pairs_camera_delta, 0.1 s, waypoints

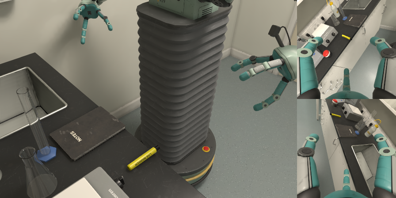R -237 -282 1063, 12 89 -44, -99 9 -8, 142, tips 0 -82 147, 71 41 147, -71 41 147. L 259 -41 695, -85 46 26, -13 -66 74, 128, tips 0 72 147, 63 -36 147, -63 -36 147. Camera 648, -1 -78 -62

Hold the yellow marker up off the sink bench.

R: position x=+0 y=+0 z=+0 rotation rx=-0.1 ry=+0.0 rz=+0.0 | L: position x=-65 y=+28 z=+10 rotation rx=+4.0 ry=-3.8 rz=-4.6 grip=-22 thumb thumb_x=+0 thumb_y=-8 thumb_z=+0 index index_x=-12 index_y=+6 index_z=+0 middle middle_x=+12 middle_y=+7 middle_z=+0
